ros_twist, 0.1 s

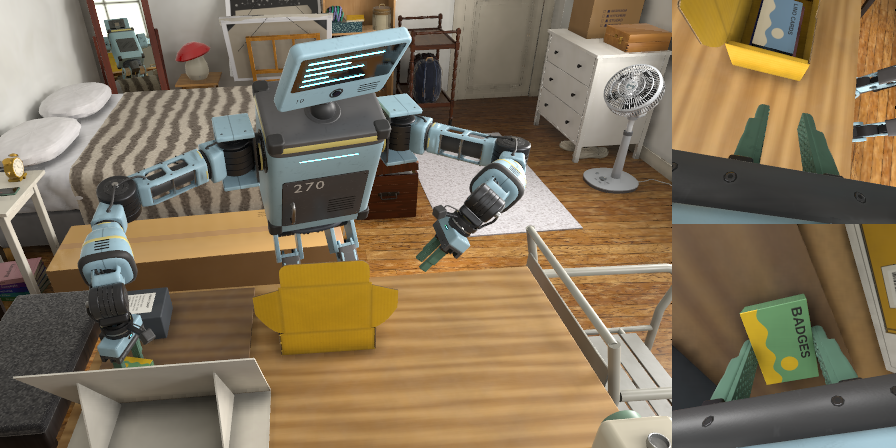R 482 -586 824, -2 0 -100, 90 -44 -1, 54. L 500 146 979, -13 -63 -76, -98 20 0, 31. Base. Camera 1465 -333 1767, -82 22 -54, 28 96 -3

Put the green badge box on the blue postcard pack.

right_twist: {linear: {x: 0.003, y: 0.006, z: 0.215}, angular: {x: 0.00, y: 0.00, z: 0.00}}
right_gripper: {position: 0.052}
left_twist: {linear: {x: 0.000, y: 0.000, z: 0.000}, angular: {x: 0.00, y: 0.00, z: 0.00}}
left_gripper: {position: 0.031}
cmd_vel: {linear: {x: 0.000, y: 0.000}, angular: {z: 0.00}}
